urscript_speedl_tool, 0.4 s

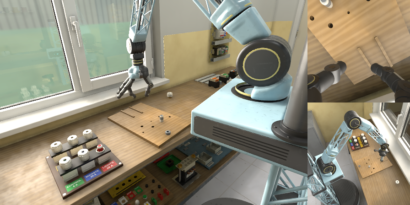R -101 405 1019, 0 100 0, -98 0 -18, 50, tips 0 -38 176, 30 125 157, 0 36 178, -30 124 157. Camera 544, -2 41 91, 100 5 0

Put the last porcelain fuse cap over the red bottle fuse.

speedl(in_tool([-0.150, -0.185, -0.001, 0.00, 0.00, -0.63]), a=5)
rq_move(170)
set_thumb([0.000, 0.000, 0.000])
set_index([0.000, 0.000, 0.000])
set_middle([0.000, 0.000, 0.000])
set_ring([0.000, 0.000, 0.000])
